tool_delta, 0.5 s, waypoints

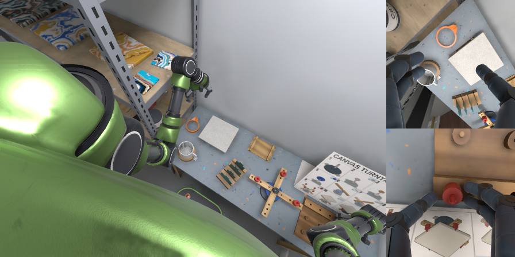R 774 936 -58, 0 100 0, -92 0 39, 38, tips 0 -28 145, 12 27 147, -12 27 147. L 22 644 517, -5 99 9, 98 3 22, 74, tips 0 46 145, 12 -45 147, -12 -45 147. Base. Camera 979, 0 89 46, 100 0 0

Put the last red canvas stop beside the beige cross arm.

R500501503500500500501t500500500i500500500m500500500 L500500500500500500501t500500500i500500500m500500500 B500500500
